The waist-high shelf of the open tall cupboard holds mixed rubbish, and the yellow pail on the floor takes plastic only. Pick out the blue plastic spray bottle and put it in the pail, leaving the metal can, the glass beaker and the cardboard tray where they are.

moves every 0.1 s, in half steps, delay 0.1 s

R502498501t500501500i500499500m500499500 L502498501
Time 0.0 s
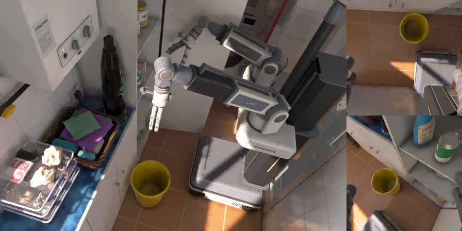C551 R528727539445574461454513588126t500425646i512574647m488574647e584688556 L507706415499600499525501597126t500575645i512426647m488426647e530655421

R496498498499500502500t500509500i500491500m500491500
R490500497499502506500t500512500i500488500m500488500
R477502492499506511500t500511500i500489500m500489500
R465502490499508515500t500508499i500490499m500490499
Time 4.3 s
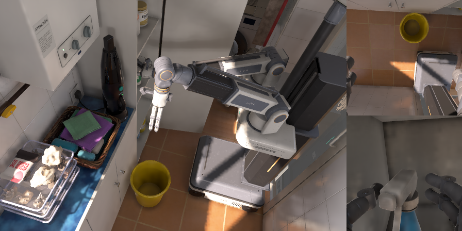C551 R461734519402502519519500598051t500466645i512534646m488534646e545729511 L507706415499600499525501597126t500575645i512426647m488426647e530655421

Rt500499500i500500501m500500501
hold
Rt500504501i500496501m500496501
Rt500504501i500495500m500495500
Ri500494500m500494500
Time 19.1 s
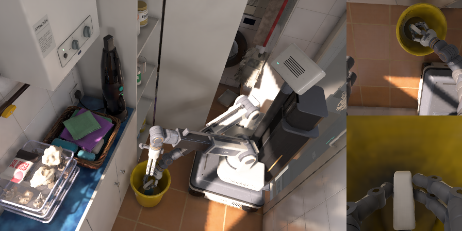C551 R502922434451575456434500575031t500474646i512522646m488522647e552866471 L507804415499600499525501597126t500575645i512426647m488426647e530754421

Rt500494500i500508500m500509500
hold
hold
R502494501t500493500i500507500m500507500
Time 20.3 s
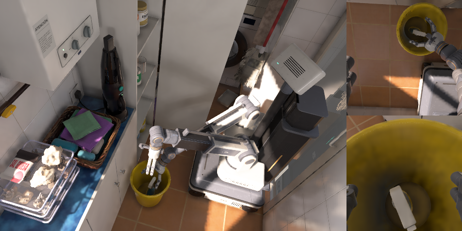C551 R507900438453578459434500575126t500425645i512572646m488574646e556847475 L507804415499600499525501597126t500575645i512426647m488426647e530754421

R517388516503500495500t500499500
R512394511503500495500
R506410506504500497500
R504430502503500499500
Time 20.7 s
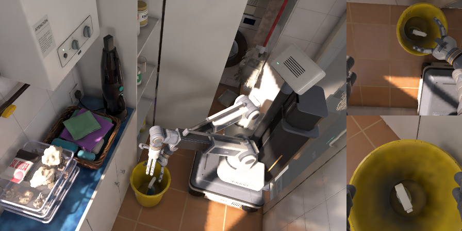C551 R509880440455580460434500575126t500425645i512574646m488574646e558829476 L507804415499600499525501597126t500575645i512426647m488426647e530754421

R502452501501500498500
R502470501
hold
R500494500
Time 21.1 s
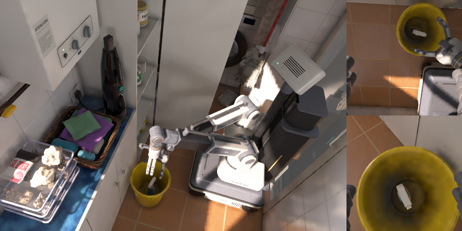C551 R509875441456581461434500575126t500425645i512574646m488574646e558823476 L507804415499600499525501597126t500575645i512426647m488426647e530754421

hold
hold
hold
hold
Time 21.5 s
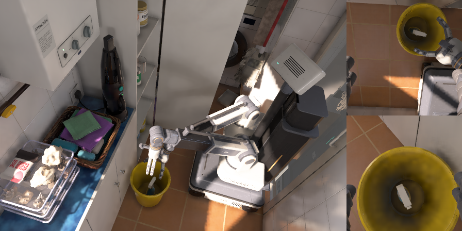C551 R509875441456580461434500575126t500425645i512574646m488574646e558823476 L507804415499600499525501597126t500575645i512426647m488426647e530754421

R500498500
hold
hold
hold
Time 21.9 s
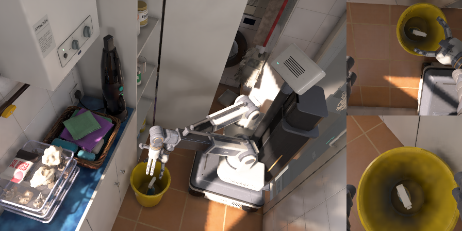C551 R509875440455580461434500575126t500425645i512574646m488574646e558823476 L507804415499600499525501597126t500575645i512426647m488426647e530754421

done
